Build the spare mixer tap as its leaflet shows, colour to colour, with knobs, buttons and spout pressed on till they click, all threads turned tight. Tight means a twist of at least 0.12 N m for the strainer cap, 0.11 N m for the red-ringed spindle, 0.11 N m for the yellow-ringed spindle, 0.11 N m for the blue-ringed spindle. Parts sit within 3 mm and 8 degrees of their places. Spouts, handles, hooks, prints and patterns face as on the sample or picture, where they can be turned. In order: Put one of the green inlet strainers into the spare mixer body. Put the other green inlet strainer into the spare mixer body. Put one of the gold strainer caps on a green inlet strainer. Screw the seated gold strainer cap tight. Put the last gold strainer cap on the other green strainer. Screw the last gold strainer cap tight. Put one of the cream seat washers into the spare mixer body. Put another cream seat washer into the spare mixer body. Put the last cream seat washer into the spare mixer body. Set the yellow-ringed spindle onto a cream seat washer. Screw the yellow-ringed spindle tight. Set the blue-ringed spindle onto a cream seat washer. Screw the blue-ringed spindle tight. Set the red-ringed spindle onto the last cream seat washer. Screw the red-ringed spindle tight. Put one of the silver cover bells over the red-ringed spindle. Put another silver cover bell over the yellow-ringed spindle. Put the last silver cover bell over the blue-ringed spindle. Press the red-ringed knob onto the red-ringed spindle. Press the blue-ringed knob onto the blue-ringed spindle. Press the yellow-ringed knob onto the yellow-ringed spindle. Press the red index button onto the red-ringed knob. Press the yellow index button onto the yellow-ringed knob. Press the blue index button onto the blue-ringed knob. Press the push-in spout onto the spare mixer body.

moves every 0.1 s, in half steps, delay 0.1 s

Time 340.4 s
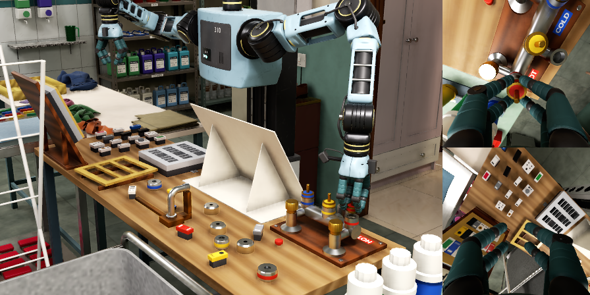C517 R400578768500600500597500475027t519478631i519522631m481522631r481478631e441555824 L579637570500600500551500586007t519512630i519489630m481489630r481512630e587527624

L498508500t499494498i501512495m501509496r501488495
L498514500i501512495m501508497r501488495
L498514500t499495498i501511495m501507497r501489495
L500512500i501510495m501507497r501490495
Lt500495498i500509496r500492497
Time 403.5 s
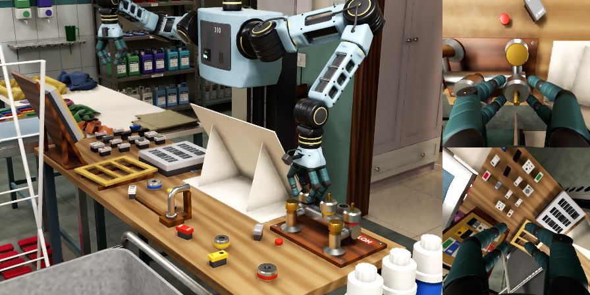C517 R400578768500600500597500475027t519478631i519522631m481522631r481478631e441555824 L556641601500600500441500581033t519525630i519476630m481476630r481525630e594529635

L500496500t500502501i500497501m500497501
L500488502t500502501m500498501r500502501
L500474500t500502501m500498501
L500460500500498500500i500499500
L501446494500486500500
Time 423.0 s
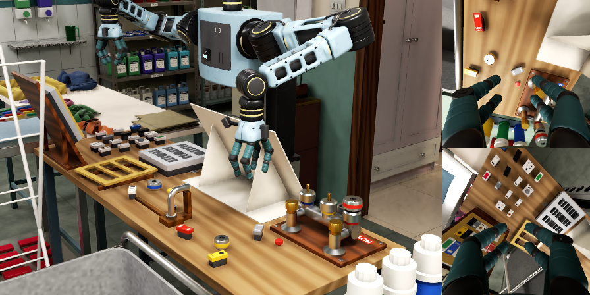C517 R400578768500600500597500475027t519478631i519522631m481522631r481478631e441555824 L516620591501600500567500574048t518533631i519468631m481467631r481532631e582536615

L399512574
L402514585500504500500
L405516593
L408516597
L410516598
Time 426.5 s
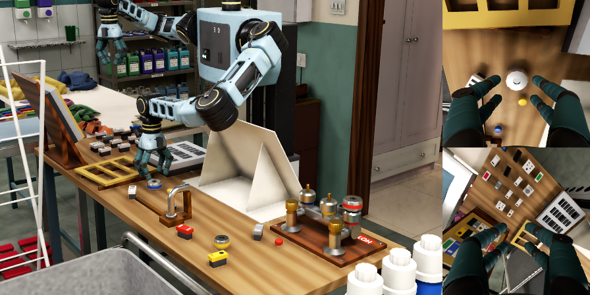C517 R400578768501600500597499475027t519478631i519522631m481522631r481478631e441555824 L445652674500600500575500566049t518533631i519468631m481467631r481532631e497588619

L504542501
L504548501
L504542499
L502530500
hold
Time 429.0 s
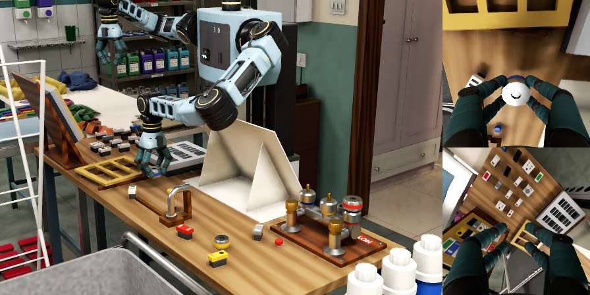C517 R400578768501600500597499475027t519478631i519522631m481522631r481478631e441555824 L445651675500600500575500566028t519522630i519478631m481478630r481522630e496587618

hold
L509494491500496500500
L515488478500494500500
L529478458500488500500
L541468440500482500500
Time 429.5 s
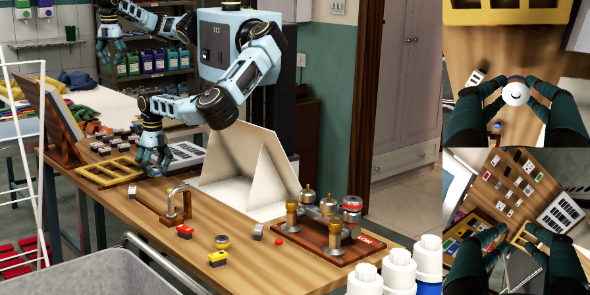C517 R400578768501600500597499475027t519478631i519522631m481522631r481478631e441555824 L446650673500600500574500567028t519522630i519478631m481478630r481522630e497586617

L552458421500474500500
L561452407500470500500t500492498i500515495m500514496r500486496
L565448399500468500500t500490497i500517494m500516495r500484495
L567446396500466500500t500489497i500519493m500518494r500482494
L567444396500466500500t500489496
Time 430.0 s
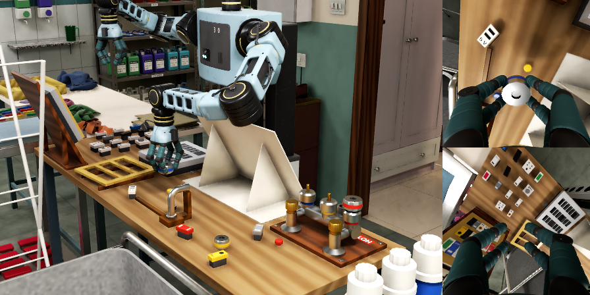C517 R400578768501600500597499475027t519478631i519522631m481522631r481478631e441555824 L458640655499600500559500581027t519522630i519478630m481479630r481522630e512580604

L567446396500466498500
L567446396500466498500
L567446394500466498500
L569444394500466498500
L569446394500466498500
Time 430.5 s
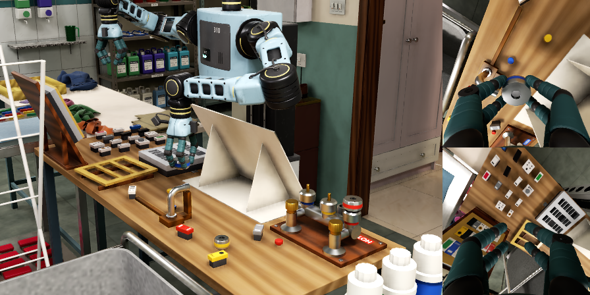C517 R400578768501600500597499475027t519478631i519522631m481522631r481478631e441555824 L472628632499600500537500593026t519521630i519478630m481479630r481521630e537567596

L571448398500466498500
L574452402500466498500
L583458409500466500500
L592466413500466500500
L603474420498468498500t499492498i501516495m501514495r501485495
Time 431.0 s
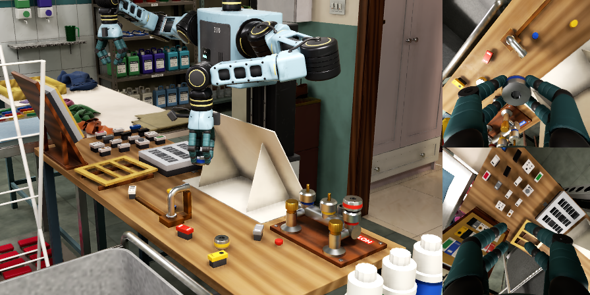C517 R400578768501600500597499475027t519478631i519522631m481522631r481478631e441555824 L488618611499600501512499599026t519521630i519478630m481479630r481521630e560551598

L610482427498468498500i501516495m501514495r501485495
L614486433500468498500i501517494m501515494r501484494
L614488433500466498500i501515495m501513496r501486495
L616488432500466498500t500494498i501512496m501511496r501488496e564454574
L616488432500466500500i501512496m501511497r501488496
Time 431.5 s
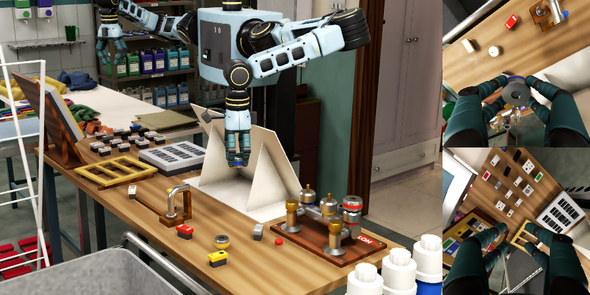C517 R400578768501600500597499475027t519478631i519522631m481522631r481478631e441555824 L511614595500600501488499599027t519522630i519478630m481479630r481521630e580535613

L617488434500466500500i501513496r501488496
L613488435500468498500t500492498i501515495m501513496r501486495
L603490442498470498500i501514496m501512496r501487496
L590490448498474498500t499491498i501516495m501514495r501484495
L568494463500480498500t499490497i501518494m501517494r501482494
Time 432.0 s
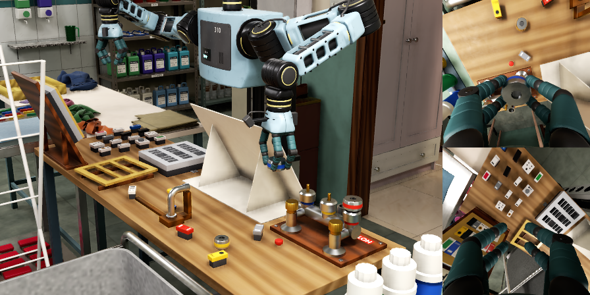C517 R400578768501600500597499475027t519478631i519522631m481522631r481478631e441555824 L533612582499600501466499594027t519522630i519478630m481479630r481522630e589528626

L547494474500488498500t499491498i501516495m501514496r501484495
L524498487500494498500t500493498i501513496m501512496r501487496
L511498494t500494498i501512496m501511496r501488496
Li501513496m501511496r501488496
Li501513496m501511496r501488496
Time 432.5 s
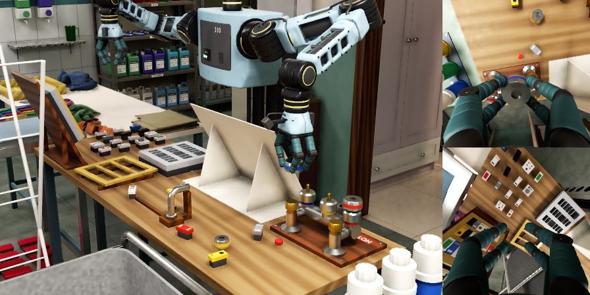C517 R400578768500600500597500475027t519478631i519522631m481522631r481478631e441555824 L543611577500600500457499590027t519522630i519478630m481479630r481522630e590527629

hold
hold
hold
L498500502
L499500504
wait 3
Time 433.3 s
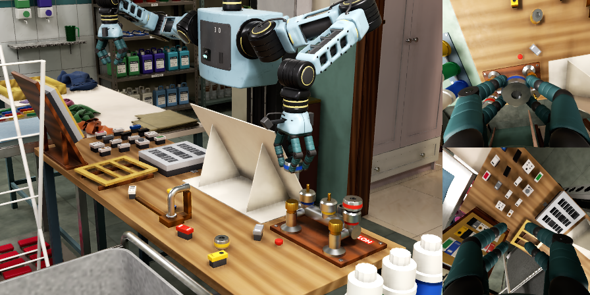C517 R400578768500600500597500475027t519478631i519522631m481522631r481478631e441555824 L543611577500600500457500590027t519522630i519478630m481479630r481522630e590527629

B499499501
B495492508
Li501512496m501511497r501487496 B487480520
B480468532
B477465535
B482472528
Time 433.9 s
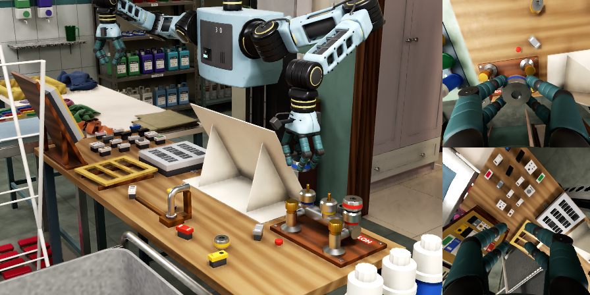C517 R398578768501600501598500479027t519478631i519522631m481522631r481478631e437555828 L550613585500600501453499588027t519522630i519478630m481479630r481522630e595527642

B490485514
hold
hold
Li501513496m501511497r501487496
hold
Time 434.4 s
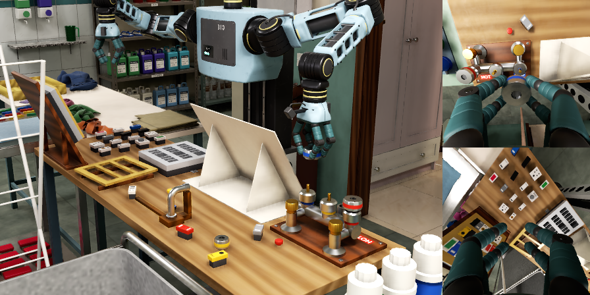C517 R396578775500600499599499484027t519478631i519522631m481522631r481478631e431554833 L558611599500600500448500586027t519522630i519478630m481479630r481522630e599527654

hold
hold
hold
hold
hold
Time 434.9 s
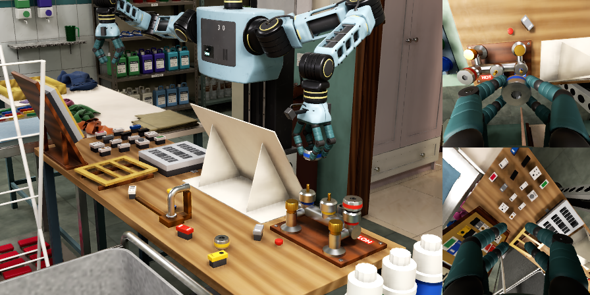C517 R396578774500600500599499484027t519478631i519522631m481522631r481478631e432555833 L558611598500600500448500586027t519522630i519478630m481479630r481522630e600527654

Li501513496m501511497r501487496
Li501513496m501511497r501487496
Li501513496m501511497r501487496
L501502506500498500500i501513496m501511497r501487496
L499514506500494500500i501513496m501511497r501487496
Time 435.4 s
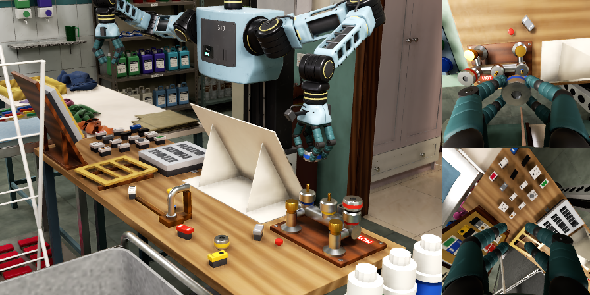C517 R396578773500600500599500484027t519478631i519522631m481522631r481478631e432555833 L558612597500600500448500586027t519522630i519478630m481479630r481522630e600527654

L497530510500490500500i501513496m501511497r501487496
L496548515500484500500t499494499i501513496m501511497r501487496
L497560521500482500500i501513496m501511497r501487496
L495566521500480500500t499493498i501514495m501512496r501486495
L496560519500484500500t500491497i501516494m501514495r501484494
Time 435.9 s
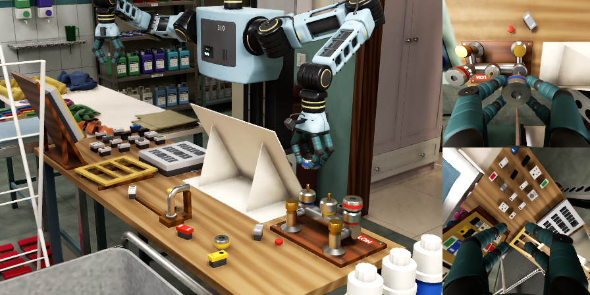C517 R396578773500600500599500484027t519478631i519522631m481522631r481478631e432555833 L557619600500600501441500581028t518522630i519478630m481479630r481522630e599527652

L498546512500488500500t500490497i501518493m501517494r501482493
L499528508t500489497i501519493m501518494r501481493
L501514504i501519493m501517494r501481493
Lt500494499i501513496m501511497r501487496
Li501512496m501511497r501488496
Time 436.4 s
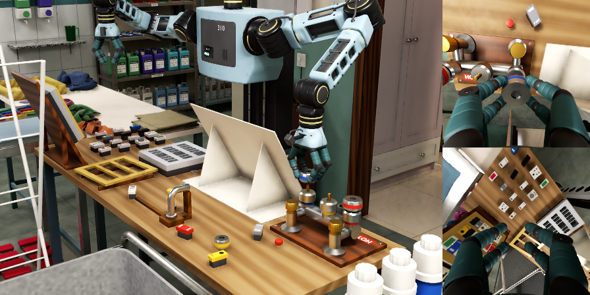C517 R396578773500600500599500484027t519478631i519522631m481522631r481478631e432555833 L556628602500600501435500576027t519521630i519479630m481479630r481521630e597529649

Li501512496m501511497r501487496
Li501512496m501511497r501487496
Li501512496m501511497r501487496
Li501512496m501511497r501487496
Li501512496m501511497r501487496
Li501513496m502511497r501487496
Li502513496m502511497r501487496
Li502512496m502511497r502487496
Li502512496m502511497r502487496
L502504500i502512496m502511497r502487496
L502510498i502512496m502511497r502487496
L501516496i502512496m502511497r502487496
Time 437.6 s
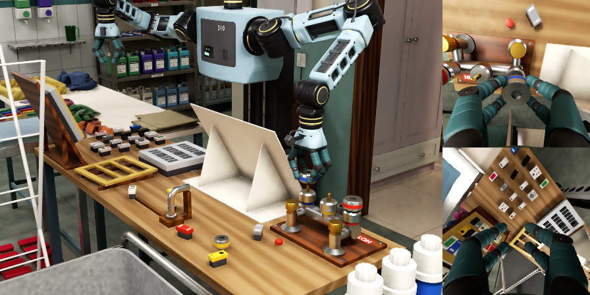C517 R396578773500600500599500484027t519478631i519522631m481522631r481478631e432555833 L556629602500600501435500576027t519522631i519478630m481479630r481522630e597529648

L499518496i502512496m502511497r502487496
L500520498i502512496m502511497r502487496
L500518500i502512496m502511497r502487496
L502514502i502512496m502511497r502487496
L502508502i502512496m502511497r502487496
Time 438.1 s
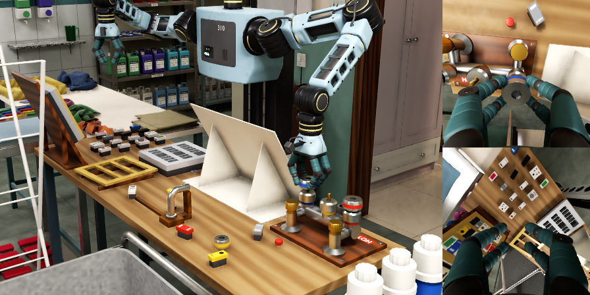C517 R396578773500600500599500484027t519478631i519522631m481522631r481478631e432555833 L556633601500600501435499576027t519522631i519478630m481479630r481522630e596530646

L500504502i502512496m502511497r502487496
Li502512496m502511497r502487496
Li502512496m502511497r502487496
Li502512496m502511497r502487496
Li502512496m502511497r502487496
Lt499489496i502519493m502517493r502481492
L502502500t499485495i502524490m502523491r502475490
L502506500i502525489m502523490r502475489e502508500
L502512502i502525489m502524490r502475489
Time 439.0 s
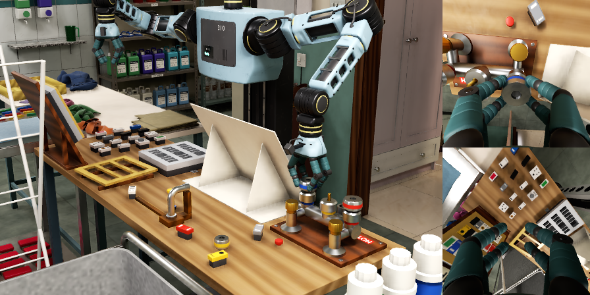C517 R396578773500600500599500484027t519478631i519522631m481522631r481478631e432555833 L556634601500600501435500576026t519521630i519479630m481479630r481521630e596531645

L500518502t499483494i502528487m502527488r502471487
L502522502t499480492i502532484m502530485r502468484
L502524500500500500500t499478490i502535481m502534482r502465481
L502526500t500477490m500535481
L502526500t500477489i500536480m500536480r500465481
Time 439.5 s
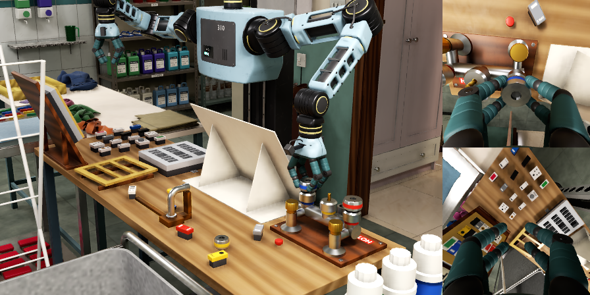C517 R396578774501600500599499484027t519478631i519522631m481522631r481478631e432555833 L556635602500600500435500576025t519520629i519479630m481480630r481520629e596532645

L502526500t500477489i500537479m500537479r500464480
Lt499477489i500538478
Lt499476489m500538478r500463479
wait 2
L502524500
L502520500502502502500
L502514500502504502500
L502508500502508500500
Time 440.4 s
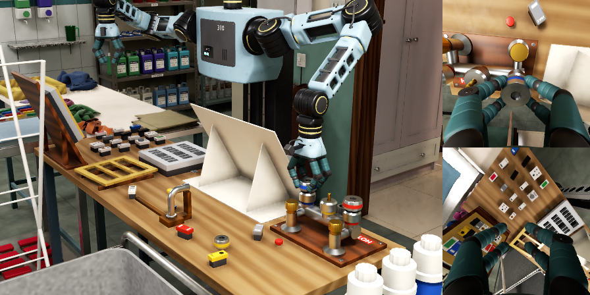C517 R396578774501600500599499484027t519478631i519522631m481522631r481478631e432555832 L556635602500600499435501576024t519519629i519479630m481480630r481520629e596532645

L502504500502510500500
L502498500502510500500
L502496500500508502500
L502494500500506502500
hold
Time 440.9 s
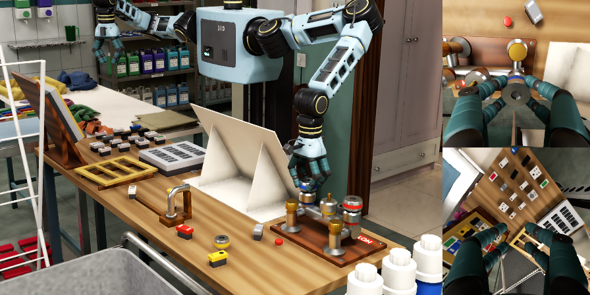C517 R396578773501600500599499484027t519478631i519522631m481522631r481478631e432555832 L556634601501600500439500580024t520520629i519479630m481480630r481520629e596531645

hold
L500494500500502500500t499476489m500536479
hold
hold
Lt499482493i500529486m500529486r500471486
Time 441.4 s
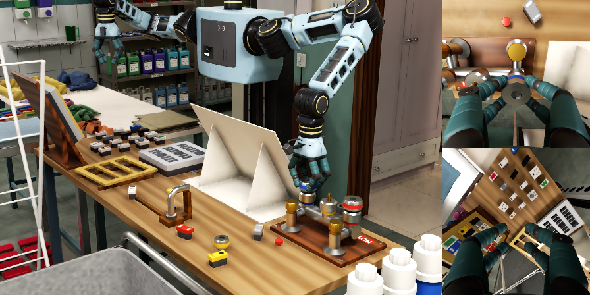C517 R396578773500600500599500484027t519478631i519522631m481522631r481478631e432555833 L556634601500600501441500581024t520520629i519480630m481480630r481520630e596531645

Lt500494498i500511497m500510497r500489497
Lt500501500i500499500m500499500r500501500
Lt500503500i500497500m500497500r500503500
L500496502t500504500i500495500m500495500r500504500
Lt499506500i500494500m500492500r500506500
Lt499507501i500493500m500492500r500506500
Lt499505502i500496501m500495501r500505501
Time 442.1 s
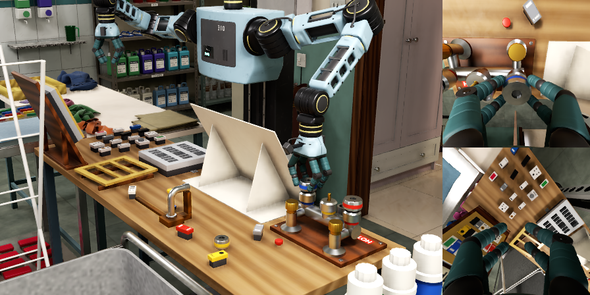C517 R396578773500600500599500484027t519478631i519522631m481522631r481478631e432555833 L556634601500600500441500581035t520525630i519474630m481475630r481526630e596531646

Lt499502501r500502501
L502492502
L502482502
L502466502
L500452500
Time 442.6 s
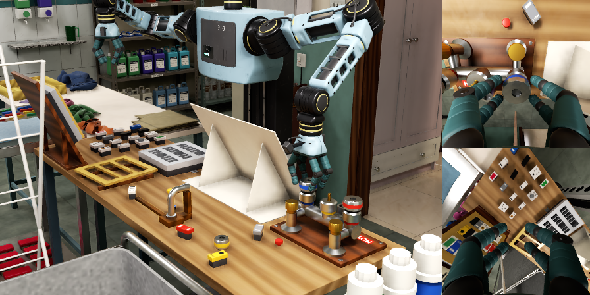C517 R396578773501600500599500484027t519478631i519522631m481522631r481478631e432555832 L556633601500600500441500581043t518530631i519470631m481470631r481530631e597530646

L498438498e512490527
L495432493i500501500m500501500r500499500
L483440480500502500500t500496500i500507499m500507499r500492499
L471458465500504500500t501500500i500501500m500501500r500499500
L451486446500506500500t500494499i500509498m500509498r500491498
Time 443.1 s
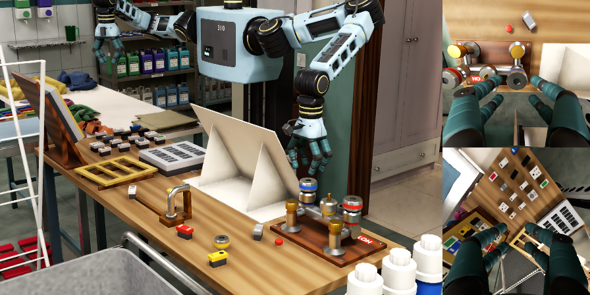C517 R396578773500600500599500484027t519478631i519522631m481522631r481478631e432555833 L555620600500600500441500581041t518529631i519471631m481471631r481529631e599528651

L433510432500506500500t501500500i500498500m500499500r500502500
L416534430500508500500t500500501
L407550437500508500500t500502501i500496501
L399562451498510500500
L394570463498510500500
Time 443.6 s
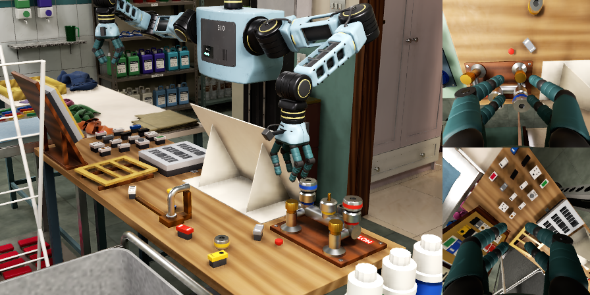C517 R396578773500600500599500484027t519478631i519522631m481522631r481478631e432555833 L541622587500600501445499584038t519528631i519473631m481473631r481527631e590536636

L391576472498510500500
L390578476498508500500
L390580476498508502500
L392578478496510502500
L400572479
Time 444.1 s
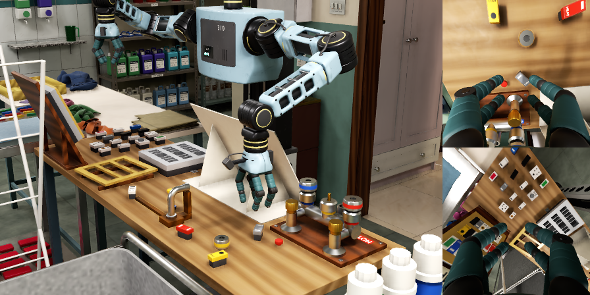C517 R396578773500600500599500484027t519478631i519522631m481522631r481478631e432555833 L518638579501600501451499587040t519528631i519472631m481473631r481528631e574552621

L413562483496508501500
L436548486e429540485
L455532492498504500500
L477516495
L492506499498502500500
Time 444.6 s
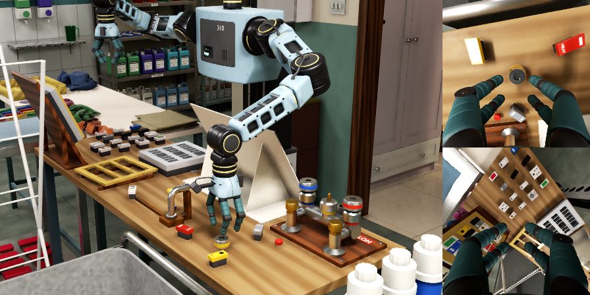C517 R396578773500600500599500484027t519478631i519522631m481522631r481478631e432555833 L501651576500600501455499589040t519528631i519472631m481473631r481528631e557564616

hold
hold
hold
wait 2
L502512500
L502526500
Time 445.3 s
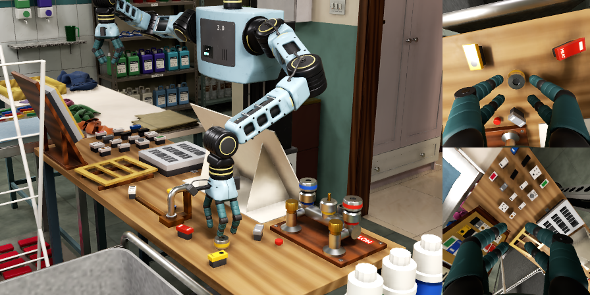C517 R396578773501600500599499484027t519478631i519522631m481522631r481478631e432555833 L499652575500600500456500590040t519528631i519472631m481473631r481528631e555565616

L500542502
L500548502
L500542502
L502530502
L502516502
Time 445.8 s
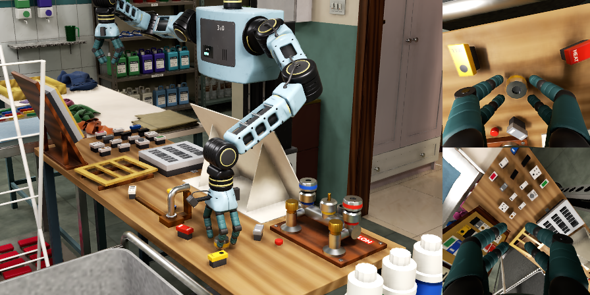C517 R396578773501600500599499484027t519478631i519522631m481522631r481478631e432555833 L499660575500600500456500590040t519528631i519472631m481473631r481528631e552569616

hold
hold
Lt500493500i500506500m500505500r500494500
Lt500487500i500512500m500511500r500488500
Li500512500m500511500
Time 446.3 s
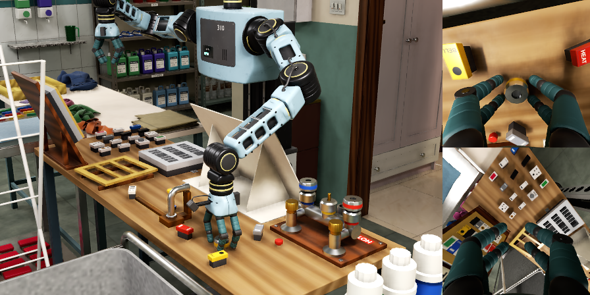C517 R396578773501600500599499484027t519478631i519522631m481522631r481478631e432555833 L499662575500600500456500590038t519527631i519473631m481473631r481527631e551570616

Lt500494499i500505500m500506500r500495500
Li500505500m500501500r500495500
Lt500494498i500508497m500507498r500493498
Lt500489496i500516494m500515495r500486495
Lt500485494i500521490m500522491r500480491
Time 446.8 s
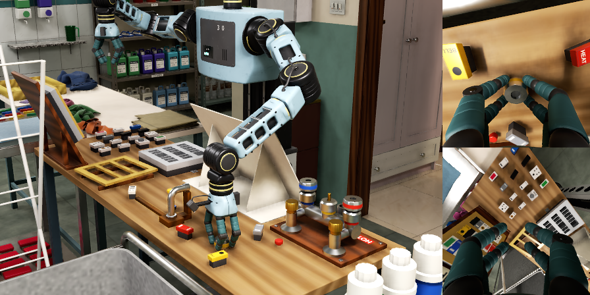C517 R396578773501600500599499484027t519478631i519522631m481522631r481478631e432555833 L499662575500600500456500590018t519517631i519482632m481481631r481517631e551570616

Lm500520491
L500496500
L500492500m500518492
L500480502
L502470502
